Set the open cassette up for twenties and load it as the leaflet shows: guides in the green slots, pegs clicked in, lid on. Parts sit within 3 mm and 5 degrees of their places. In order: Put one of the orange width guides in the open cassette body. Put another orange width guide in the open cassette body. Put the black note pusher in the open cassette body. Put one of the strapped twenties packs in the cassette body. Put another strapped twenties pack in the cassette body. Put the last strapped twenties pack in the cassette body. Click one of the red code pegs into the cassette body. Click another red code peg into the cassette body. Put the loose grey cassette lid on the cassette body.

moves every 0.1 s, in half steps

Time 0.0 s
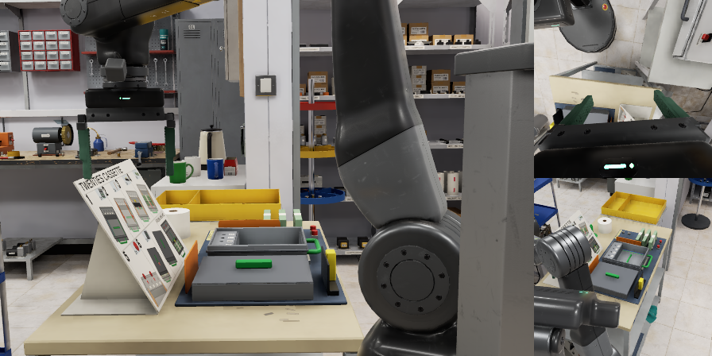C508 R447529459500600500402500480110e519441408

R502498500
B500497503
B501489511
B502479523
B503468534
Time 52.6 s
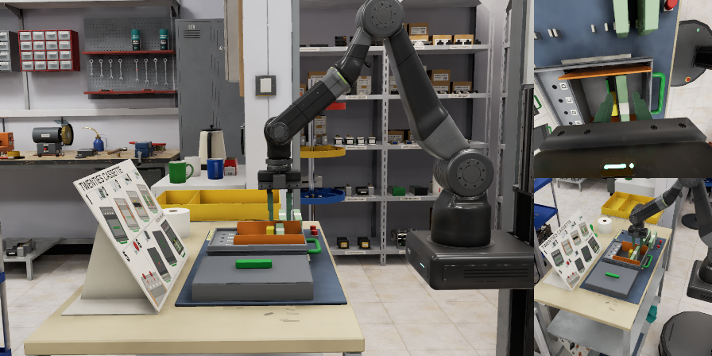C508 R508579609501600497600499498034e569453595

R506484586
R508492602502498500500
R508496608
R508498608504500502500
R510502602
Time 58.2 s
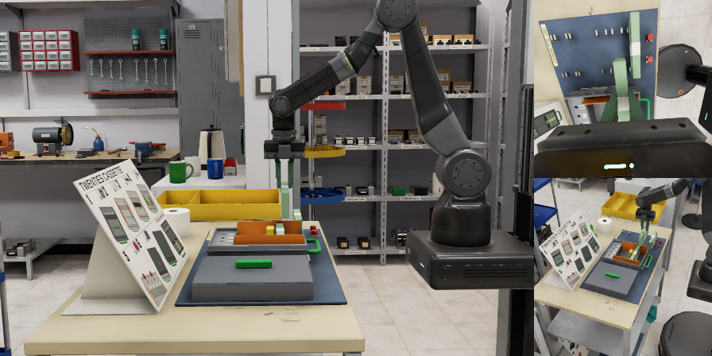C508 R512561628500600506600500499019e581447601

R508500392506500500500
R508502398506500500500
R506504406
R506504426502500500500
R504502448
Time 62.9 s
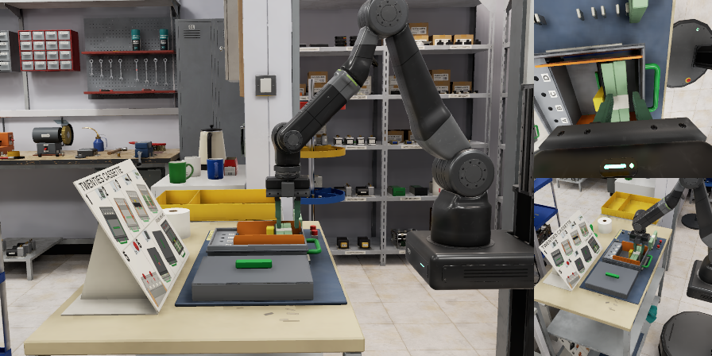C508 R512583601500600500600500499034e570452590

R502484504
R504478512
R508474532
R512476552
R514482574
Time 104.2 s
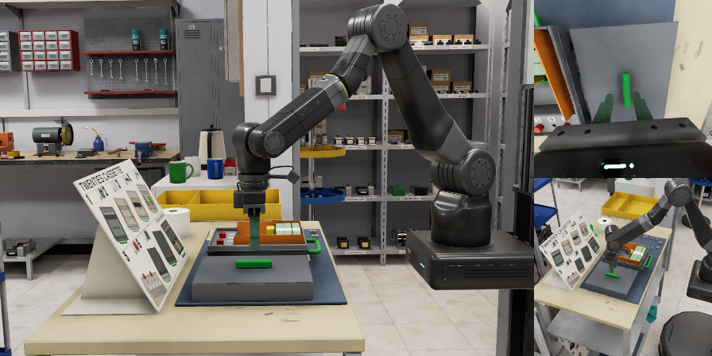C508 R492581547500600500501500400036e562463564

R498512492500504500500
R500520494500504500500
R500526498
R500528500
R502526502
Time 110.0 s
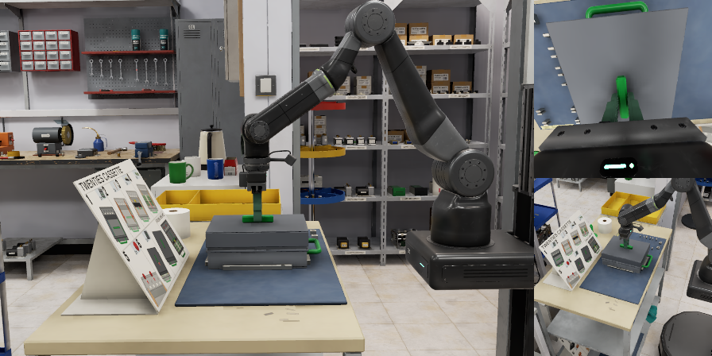C508 R493578598500600500499500400016e562457589

R502514500
R502506502
hold
R502502500
R502502500
hold
hold
R502498500
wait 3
R502498500500500500520
hold
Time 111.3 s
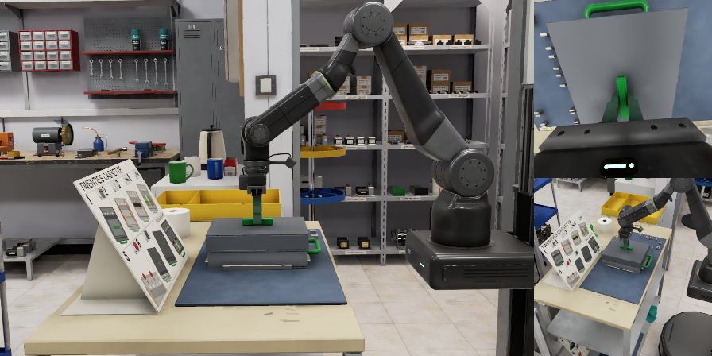C508 R493579598500600500499500400016e561458589

hold
hold
hold
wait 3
R502494500500500500540
R504486500500500500540
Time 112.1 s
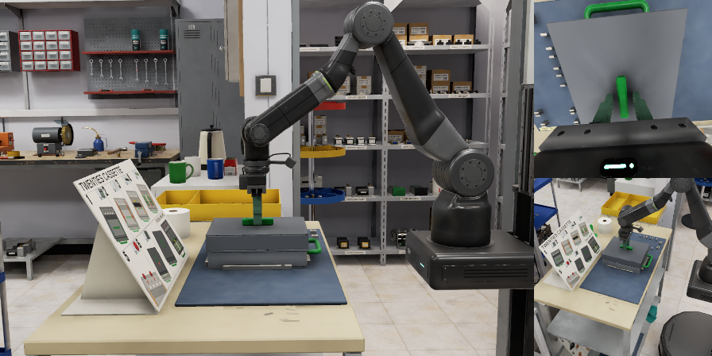C508 R493579598500600500499500400036e561458589

R508460500500500500540
R516434500500500500536
R528420500
R540418500
R546432500
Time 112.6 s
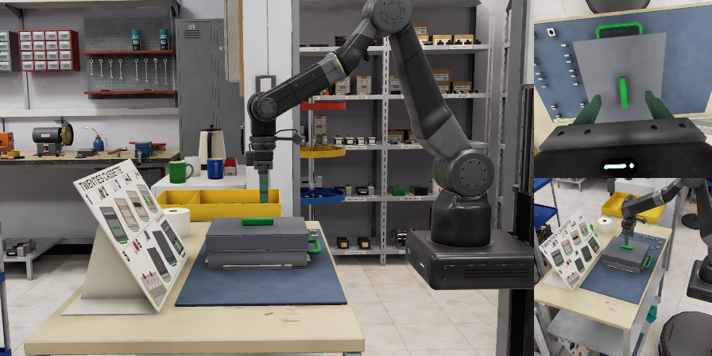C508 R499562598500600500499500400080e574450590

R548452500
R540476500500500500500
R530490500
R518498500
R508500500
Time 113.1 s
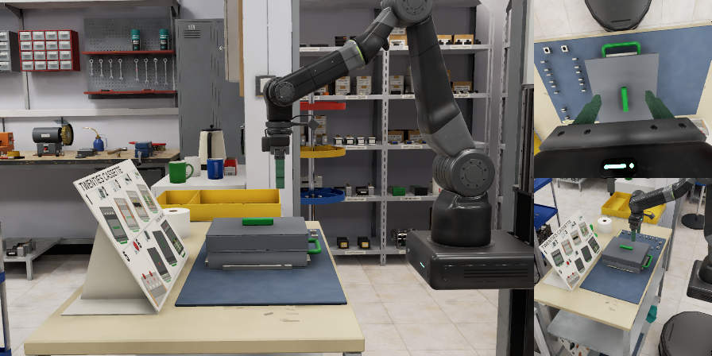C508 R508555598500600500499500400080e585445591

R504498500
R502498500
hold
hold
hold
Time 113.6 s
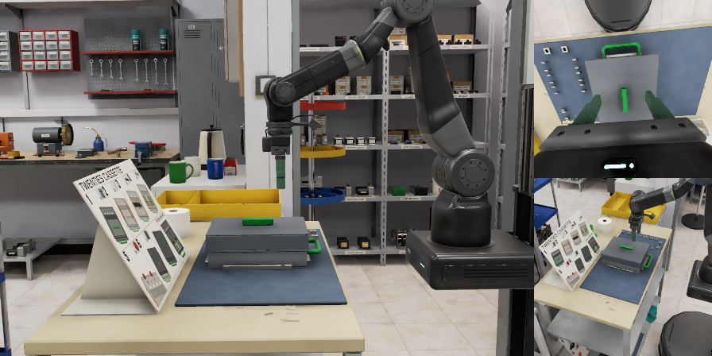C508 R508555598500600500499500400080e585445591

hold
hold
hold
hold
hold
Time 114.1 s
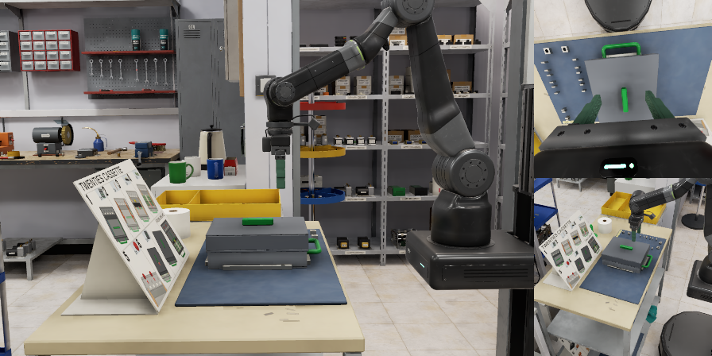C508 R508555598500600500499500400080e585445591

done
